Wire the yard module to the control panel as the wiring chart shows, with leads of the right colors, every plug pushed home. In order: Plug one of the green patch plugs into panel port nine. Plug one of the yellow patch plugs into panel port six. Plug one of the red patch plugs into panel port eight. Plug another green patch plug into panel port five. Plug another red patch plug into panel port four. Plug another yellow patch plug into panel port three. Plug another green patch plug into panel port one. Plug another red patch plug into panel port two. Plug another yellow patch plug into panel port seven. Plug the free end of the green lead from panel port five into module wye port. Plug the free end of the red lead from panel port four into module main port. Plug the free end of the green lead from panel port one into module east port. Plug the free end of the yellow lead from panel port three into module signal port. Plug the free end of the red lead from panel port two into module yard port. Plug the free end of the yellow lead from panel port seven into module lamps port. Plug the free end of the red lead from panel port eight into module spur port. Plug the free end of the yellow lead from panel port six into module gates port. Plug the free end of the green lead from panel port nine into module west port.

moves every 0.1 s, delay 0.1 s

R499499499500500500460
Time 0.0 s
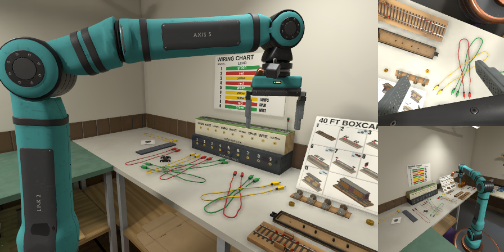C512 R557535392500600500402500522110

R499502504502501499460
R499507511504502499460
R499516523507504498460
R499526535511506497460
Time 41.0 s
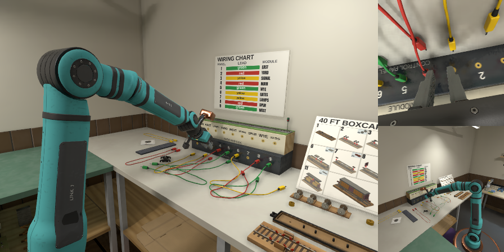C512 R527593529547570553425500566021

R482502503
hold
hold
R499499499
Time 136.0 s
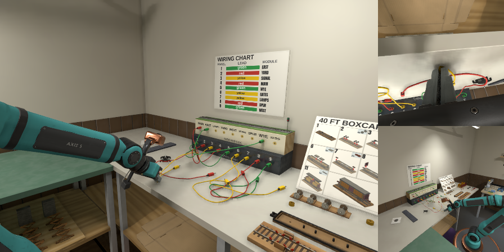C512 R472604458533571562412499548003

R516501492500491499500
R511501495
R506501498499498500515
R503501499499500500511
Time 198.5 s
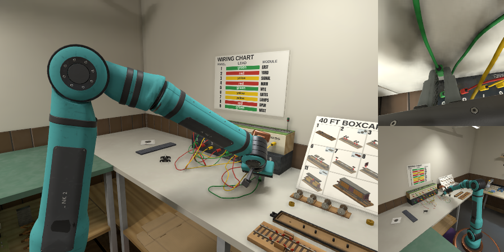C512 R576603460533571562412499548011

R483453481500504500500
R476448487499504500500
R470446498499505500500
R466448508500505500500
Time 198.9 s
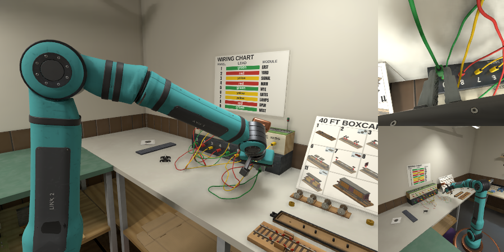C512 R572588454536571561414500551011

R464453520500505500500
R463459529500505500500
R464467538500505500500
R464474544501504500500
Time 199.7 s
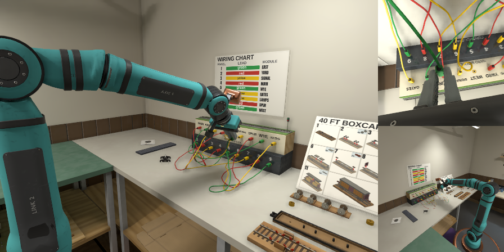C512 R547564477543571555421500561011

R480500558501505499500
R489505558501505500500
R504513557500505500500
R516518554500505500500
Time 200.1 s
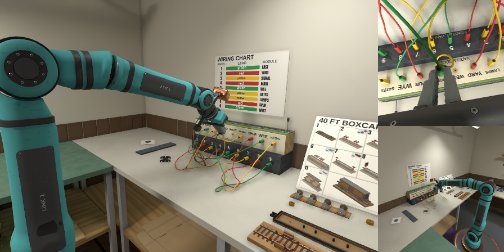C512 R540564498547571553425500566011

R525520548500504500500
R528518541501503499500
R524512530501502499500
R517507521
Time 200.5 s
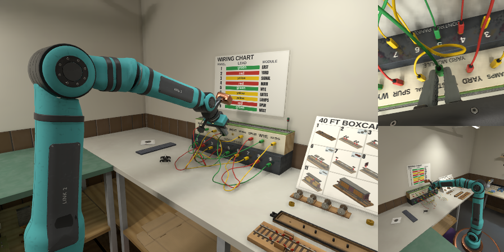C512 R548571516549571550429500570011

R509502511
hold
hold
hold
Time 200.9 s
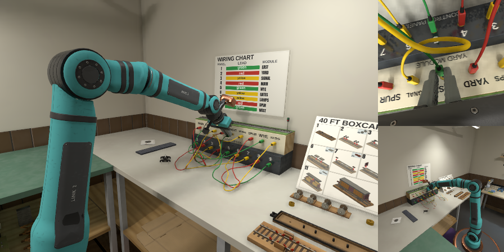C512 R553574522550571550429500571011

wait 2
R500498501
R502498503500500501500
R503499504
R504499504
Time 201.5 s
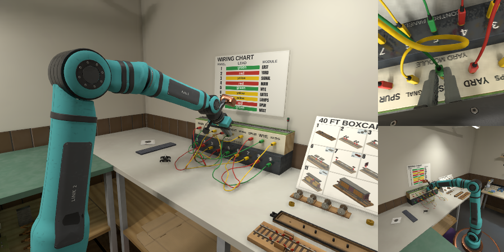C512 R553573522550571550429500571011

R504499504
R504498504
R504499504
R504499504
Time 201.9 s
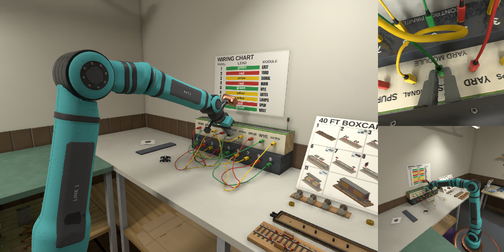C512 R555573524550571550429500571011

R504499504
R505499505
R506499506
R505499505
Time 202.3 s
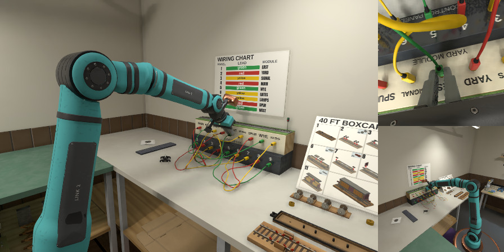C512 R556573525549572549429500571011

R503499503
R501499501
hold
hold
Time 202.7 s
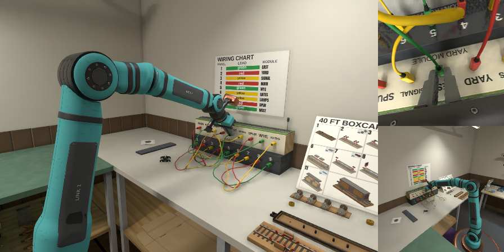C512 R556573525549572549429500571011

R499498499500500500500
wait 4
R499498499
hold
hold
hold
R499498499500500500514
R499498499500500500510
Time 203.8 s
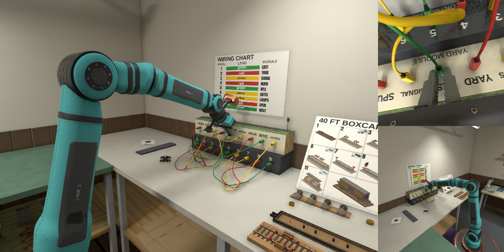C512 R556573525549572549429500571011

hold
hold
R497496498
R494490495501500499500
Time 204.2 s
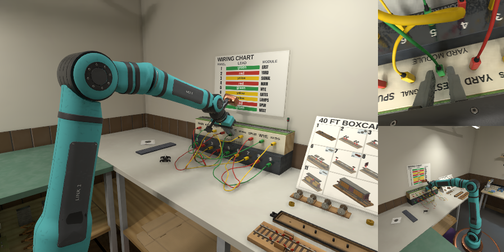C512 R556573525549572549429500571021

R488482489
R478474478
R469468469500501499539
R461467462
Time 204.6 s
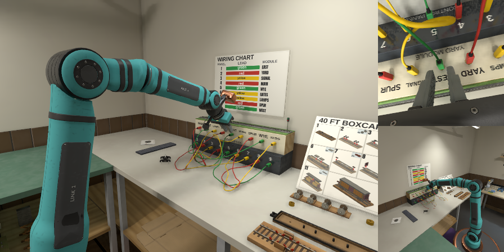C512 R551567520550571550429500571021

R458469459
R459472459
R463475462
R471481471
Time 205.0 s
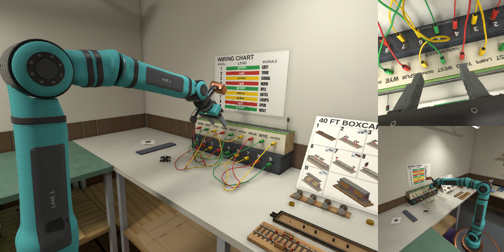C512 R537556506551571550430500571060

R480486480
R489493490
hold
hold
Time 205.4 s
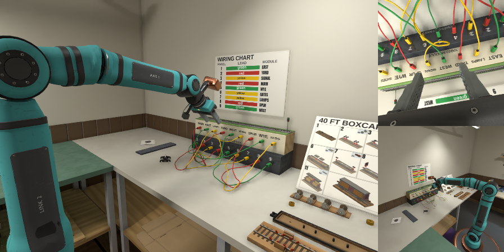C512 R530552500551571549430500571060

hold
hold
hold
hold
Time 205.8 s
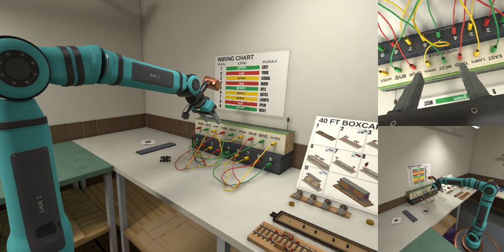C512 R530552500550571549430500571060

hold
hold
hold
hold
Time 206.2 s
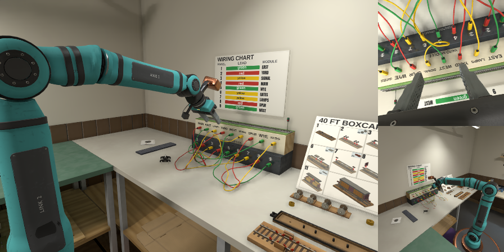C512 R530552500550571549430500571060

done
